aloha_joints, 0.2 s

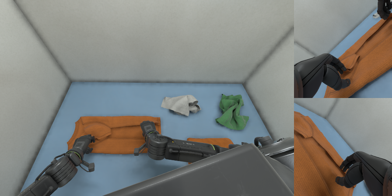R joints 4 33 -61 121 -25 -74 71, 360 -82 858, 18 0 -98, 98 0 18, 22, tips 13 22 104, 18 57 105, 4 57 105, -11 57 102, -24 58 92. L joints -4 54 -46 124 -8 -46 58, 369 178 860, 16 -5 -99, -95 28 -17, 22, tips 12 -22 104, 17 -57 106, 3 -56 105, -10 -57 103, -23 -59 91. Torso joints 836. Base. Head -17 54. Camera 121 -20 1496, 56 -17 -81, -29 -96 0
[-0.061, 0.945, -0.809, 2.167, -0.132, -0.811, 1.012, 0.28, 0.012, -0.022, 0.104, 0.017, -0.057, 0.106, 0.003, -0.056, 0.105, -0.010, -0.057, 0.103, -0.023, -0.059, 0.091, 0.077, 0.584, -1.069, 2.114, -0.429, -1.300, 1.236, 0.28, 0.013, 0.022, 0.104, 0.018, 0.057, 0.105, 0.004, 0.057, 0.105, -0.011, 0.057, 0.102, -0.024, 0.058, 0.092, 0.836, 0.000, 0.000, 0.000, -0.299, 0.949]

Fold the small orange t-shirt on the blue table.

[0.033, 0.883, -0.863, 2.129, -0.064, -0.819, 0.917, 0.28, 0.012, -0.022, 0.104, 0.017, -0.057, 0.106, 0.003, -0.056, 0.105, -0.011, -0.056, 0.102, -0.023, -0.059, 0.091, 0.077, 0.584, -1.069, 2.114, -0.430, -1.300, 1.236, 0.28, 0.013, 0.021, 0.105, 0.018, 0.057, 0.105, 0.004, 0.057, 0.105, -0.011, 0.057, 0.102, -0.024, 0.058, 0.092, 0.836, -0.002, 0.003, 0.038, -0.298, 0.949]
